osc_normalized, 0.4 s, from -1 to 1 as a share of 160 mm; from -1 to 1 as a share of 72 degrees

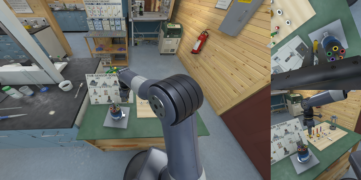R 306 461 234, 1 -1 -100, -96 -29 0, 13. Base. Head 33 49. Camera 6 198 774, 56 36 -75, 54 -84 0

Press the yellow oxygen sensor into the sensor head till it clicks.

[-0.416, 0.211, 0.031, 0.000, -0.004, -0.043, 1.00, 0.000, 0.000, 0.000, 0.000, 0.000]
